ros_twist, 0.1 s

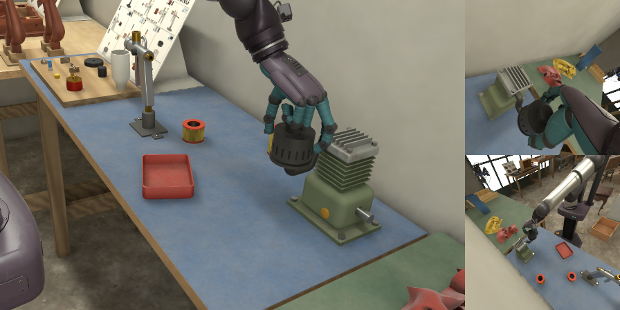R 557 -96 171, 0 1 -100, 34 -94 -1, 76, tips 15 1 124, 23 92 125, 6 92 125, -10 40 66, -21 39 59. Camera 11 -554 507, 59 65 -48, 77 -63 8

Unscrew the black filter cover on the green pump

twist: {linear: {x: 0.000, y: 0.000, z: 0.000}, angular: {x: 0.00, y: -0.01, z: -1.93}}
gripper: {position: 0.076}
thumb: {thumb_x: 0.000, thumb_y: 0.000, thumb_z: 0.000}
index: {index_x: 0.000, index_y: 0.000, index_z: 0.000}
middle: {middle_x: 0.000, middle_y: 0.000, middle_z: 0.000}
ring: {ring_x: 0.000, ring_y: 0.000, ring_z: 0.000}
little: {little_x: 0.000, little_y: 0.000, little_z: 0.000}
